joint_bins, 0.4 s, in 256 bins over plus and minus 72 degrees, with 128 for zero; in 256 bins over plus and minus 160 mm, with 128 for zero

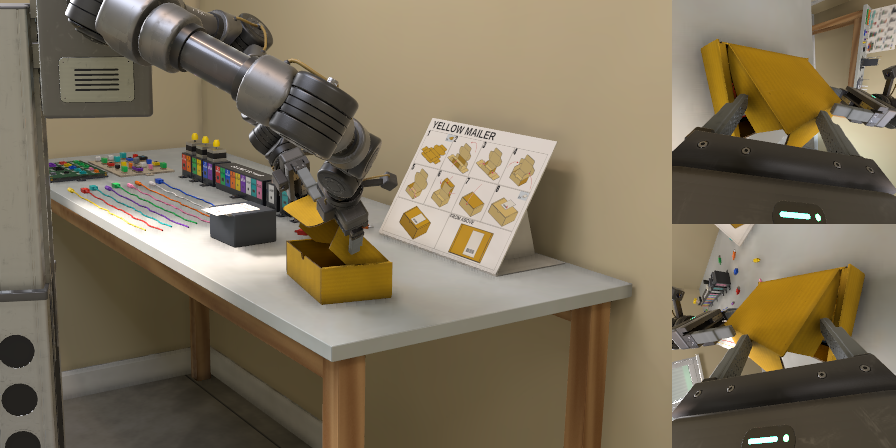R joints 63 38 -98 105 -24 -5 -58, 471 -50 140, 11 76 -64, 36 -64 -68, 96. L joints 73 42 -125 117 5 -22 -48, 449 94 139, 34 -70 -63, -13 -70 71, 96. Torso joints 912. Base. Camera 116 -1924 595, 18 96 -23, 98 -18 1

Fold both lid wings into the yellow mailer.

128 128 128 128 128 128 128 222 136 135 134 133 115 133 133 199 127 128 128 128
